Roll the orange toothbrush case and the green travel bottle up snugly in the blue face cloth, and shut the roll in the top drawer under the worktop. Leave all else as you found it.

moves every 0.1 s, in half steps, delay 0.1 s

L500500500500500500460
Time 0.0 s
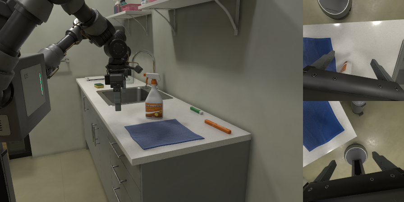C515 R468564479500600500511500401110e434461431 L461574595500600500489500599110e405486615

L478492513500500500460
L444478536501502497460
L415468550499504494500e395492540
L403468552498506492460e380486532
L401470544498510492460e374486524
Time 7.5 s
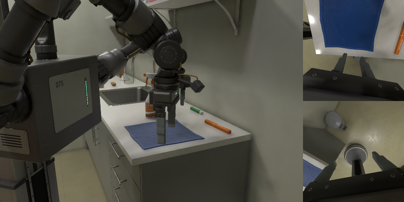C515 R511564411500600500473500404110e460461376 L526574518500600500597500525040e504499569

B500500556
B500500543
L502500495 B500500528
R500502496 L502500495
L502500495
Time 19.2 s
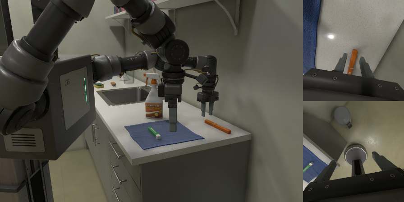C515 R516564428500600500489500401110e473461388 L576605569500600500590501544038e515524552

L509542496e512538488
L507550496e510546484
L504540500
L500524500
hold
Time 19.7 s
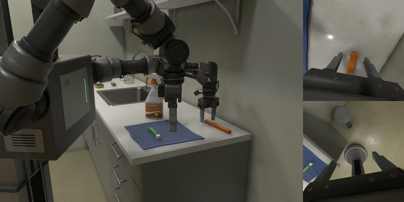C515 R516564428500600500489500401110e473461387 L577614569500600500590500545064e517532549

hold
hold
L502500499500500500492
hold
hold
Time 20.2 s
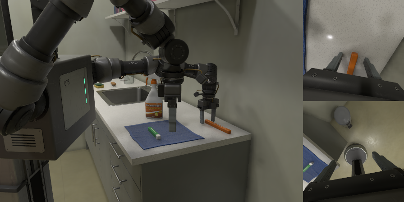C515 R516564428500600500489500401110e473461387 L577615569500600500590500545064e517533549

L498498501
L498498501500500500492
hold
L500500500500500500492
hold
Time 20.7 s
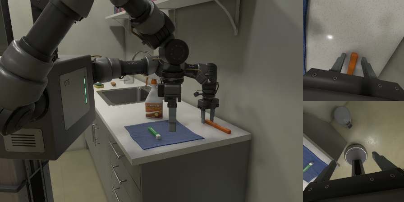C515 R516564428500600500489500401110e473461387 L577615569500600500590500545048e517533549

L500500500500500500492
hold
L499498498500500500492
hold
L500500500500500500492
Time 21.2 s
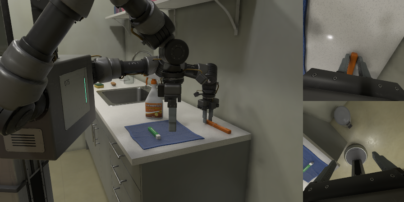C515 R516564428500600500489500401110e473461387 L577615569500600500590500545024e517532549

hold
L500500500500500500492
hold
L500500500500500500492
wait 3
L498464496500504500500
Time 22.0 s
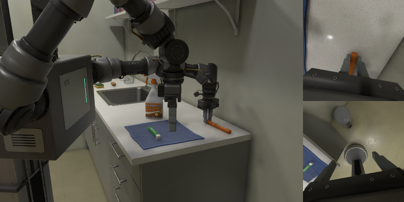C515 R516564428500600500489500401110e473461387 L577615569500600500590500545019e517533549

L495432489500508500500
L485430460500514500500
L472454429500518500500
L467476409500522500500
L463488402500522500500e476466532
